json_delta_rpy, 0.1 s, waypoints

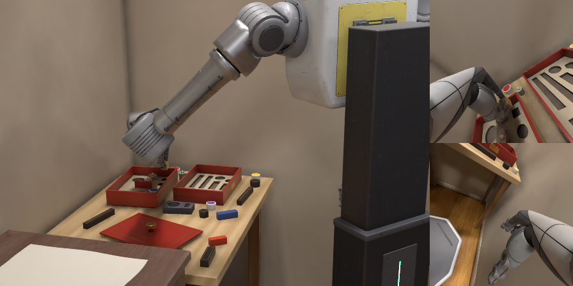R 224 -245 766, -12 -6 -99, 93 35 -13, 104, tips 9 -10 133, 25 112 135, 7 113 135, -11 113 131. L 640 254 889, 18 -17 -97, -72 65 -25, 8, tips 16 -33 134, 17 -66 136, 7 -48 68, -11 -47 60. Base. Camera -1106 1040 1519, 83 -47 -29, -50 -87 -2

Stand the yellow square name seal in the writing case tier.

{"right": {"position": {"x": 0.1, "y": -0.5, "z": -0.2}, "rotation": {"roll": -0.1, "pitch": 0.2, "yaw": 0.1}, "thumb": {"thumb_x": 0.0, "thumb_y": 0.1, "thumb_z": 0.0}, "index": {"index_x": 0.0, "index_y": -0.1, "index_z": 0.0}, "middle": {"middle_x": 0.0, "middle_y": -0.1, "middle_z": 0.0}, "ring": {"ring_x": 0.0, "ring_y": -0.1, "ring_z": 0.0}}, "left": {"position": {"x": 0.0, "y": 0.0, "z": 0.2}, "rotation": {"roll": 0.6, "pitch": 0.4, "yaw": 0.4}, "grip": 0.00, "thumb": {"thumb_x": -0.1, "thumb_y": -11.6, "thumb_z": -3.0}, "index": {"index_x": 1.6, "index_y": 11.6, "index_z": -4.0}, "middle": {"middle_x": 0.0, "middle_y": 0.2, "middle_z": -0.3}, "ring": {"ring_x": 0.0, "ring_y": -0.1, "ring_z": 0.0}}, "base": {"forward": 0.4, "left": -0.3, "turn_left": -0.1}}
